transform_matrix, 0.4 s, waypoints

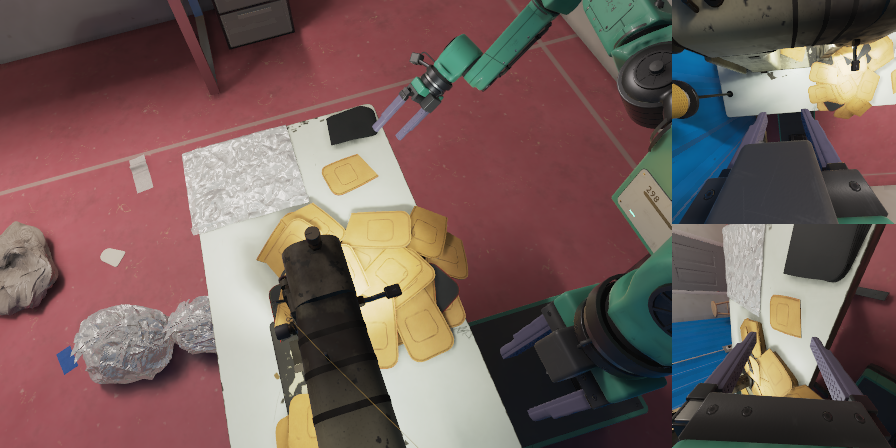R 332 -547 111, 72 9 -69, -68 -8 -73, 80. L 414 94 485, 21 0 -98, 1 -100 0, 50. Camera 577 131 968, -5 -48 -87, -96 27 -9
right matrix: 0.118 -0.682 0.721 0.332 -0.993 -0.080 0.087 -0.547 -0.002 -0.727 -0.687 0.111; gripper: 0.080
left matrix: 0.978 0.007 0.207 0.414 0.007 -1.000 -0.001 0.094 0.207 0.003 -0.978 0.485; gripper: 0.050

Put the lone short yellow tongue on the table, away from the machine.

done
